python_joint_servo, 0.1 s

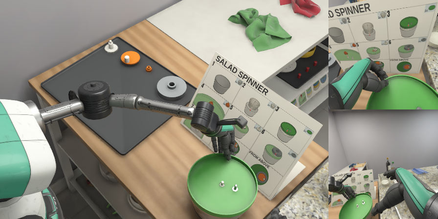R joints 21 62 26 119 -94 65 -136, 481 -305 1242, 38 69 -62, 92 -20 34, 96, tips 15 -12 123, 21 106 124, 4 106 125, -13 107 122, -28 104 102. L joints 86 12 -71 65 53 -82 97, 650 -9 1005, 2 -44 -90, -76 -59 27, 0, tips 15 -38 125, 21 -53 126, 6 -53 125, -13 -47 121, -28 -49 109. Torso joints 270. Base. Camera 149 -546 2035, 30 58 -76, 90 -44 1
right.servo_j([0.363, 1.075, 0.447, 2.075, -1.643, 1.141, -2.376])
right.gripper.move(0.096)
right.move_thumb(0.015, -0.012, 0.123)
right.move_index(0.021, 0.106, 0.124)
right.move_middle(0.004, 0.106, 0.125)
right.move_ring(-0.013, 0.107, 0.122)
right.move_little(-0.028, 0.104, 0.102)
left.servo_j([1.499, 0.215, -1.247, 1.143, 0.918, -1.433, 1.691])
left.gripper.move(0.000)
left.move_thumb(0.015, -0.038, 0.125)
left.move_index(0.021, -0.053, 0.126)
left.move_middle(0.006, -0.053, 0.125)
left.move_ring(-0.013, -0.047, 0.121)
left.move_little(-0.028, -0.049, 0.109)
torso.move(0.270)
base.move(0.000, 0.000, 0.000)

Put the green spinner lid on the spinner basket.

left.servo_j([1.499, 0.215, -1.246, 1.141, 0.920, -1.433, 1.690])
left.gripper.move(0.003)
left.move_thumb(0.015, -0.037, 0.125)
left.move_index(0.021, -0.055, 0.126)
left.move_middle(0.006, -0.056, 0.125)
left.move_ring(-0.013, -0.050, 0.121)
left.move_little(-0.028, -0.052, 0.109)
